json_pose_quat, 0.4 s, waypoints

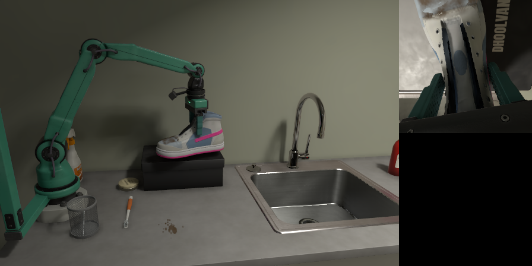R 481 110 236, 1 0 -100, -23 97 0, 60. Camera 354 -912 542, 13 95 -30, 99 -14 0
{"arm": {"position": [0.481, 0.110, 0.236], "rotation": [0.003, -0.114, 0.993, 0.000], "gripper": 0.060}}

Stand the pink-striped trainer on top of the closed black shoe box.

{"arm": {"position": [0.451, 0.175, 0.222], "rotation": [0.002, -0.003, 1.000, 0.000], "gripper": 0.051}}
